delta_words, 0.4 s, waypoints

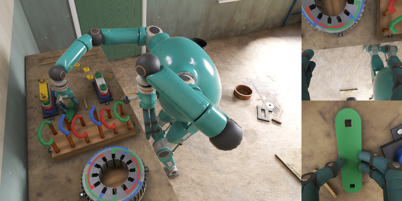R -408 815 755, 1 100 0, -100 1 0, 24, tips 0 -21 145, 12 20 146, -12 20 146. L 2 575 491, 0 100 0, -25 0 97, 126, tips 0 75 145, 12 -74 147, -12 -74 147. Base. Camera 846, 2 70 71, 100 -3 0

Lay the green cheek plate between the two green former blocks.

R right 70 up 88 away 99 ccw 15 close 15t500508497i500494499m500495498 L right 0
